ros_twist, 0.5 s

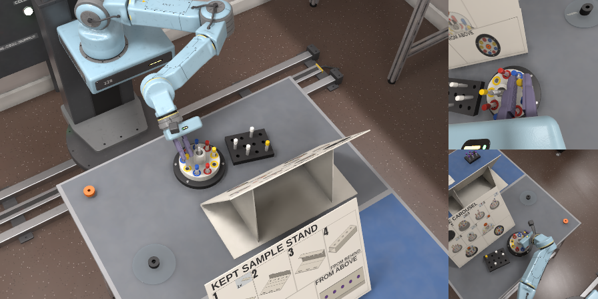R 665 -15 109, 80 -2 -60, -2 -100 0, 10. Camera 1476 -425 1445, -47 32 -82, 52 85 3

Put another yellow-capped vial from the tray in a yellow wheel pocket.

twist: {linear: {x: 0.000, y: 0.000, z: -0.044}, angular: {x: 0.00, y: 0.00, z: 0.00}}
gripper: {position: 0.000}
